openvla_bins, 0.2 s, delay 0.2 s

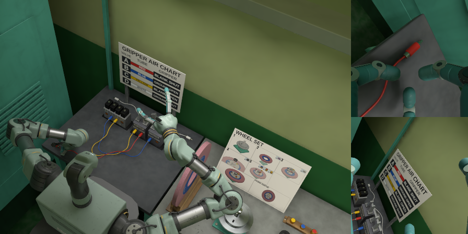R -70 -47 1394, -31 -71 64, 95 -27 16, 142, tips 0 -82 147, 71 41 147, -71 41 147. L -621 151 1873, -59 20 78, -60 -76 -26, 28, tips 0 22 133, 19 -11 133, -19 -11 133. Base. Camera 1637, 9 -63 -77

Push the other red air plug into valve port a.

128 128 128 128 128 128 255 128 128 128 128 128 128 128 128 128 129 128 128 127 128 127 51 128 128 128 128 128 128 128 128 128 128 128 128
